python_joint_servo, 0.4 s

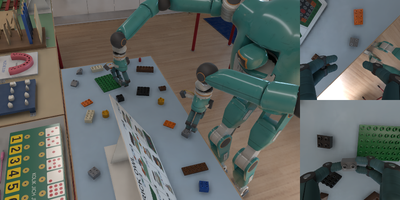R joints 79 73 -80 75 96 -68 104, 530 -423 41, 0 2 -100, 7 -100 -2, 26, tips 0 -24 129, 12 19 130, -12 19 130. L joints 98 40 -82 100 -93 79 -75, 442 28 104, 0 -1 -100, -91 -41 1, 56, tips 0 37 134, 12 -36 136, -12 -36 136. Torso joints 452. Base. Camera 983 489 804, -43 -62 -65, -84 55 3
right.servo_j([1.378, 1.279, -1.404, 1.311, 1.682, -1.189, 1.823])
right.gripper.move(0.026)
right.move_thumb(0.000, -0.024, 0.129)
right.move_index(0.012, 0.019, 0.130)
right.move_middle(-0.012, 0.019, 0.130)
left.servo_j([1.717, 0.696, -1.436, 1.748, -1.615, 1.386, -1.302])
left.gripper.move(0.056)
left.move_thumb(0.000, 0.037, 0.134)
left.move_index(0.012, -0.036, 0.136)
left.move_middle(-0.012, -0.036, 0.136)
torso.move(0.452)
base.move(0.000, 0.000, 0.000)

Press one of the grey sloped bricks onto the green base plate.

right.servo_j([1.341, 1.259, -1.379, 1.030, 1.761, -1.212, 1.631])
right.gripper.move(0.011)
right.move_thumb(0.000, -0.007, 0.120)
right.move_index(0.012, 0.005, 0.123)
right.move_middle(-0.012, 0.004, 0.123)
left.servo_j([1.717, 0.696, -1.436, 1.749, -1.614, 1.387, -1.301])
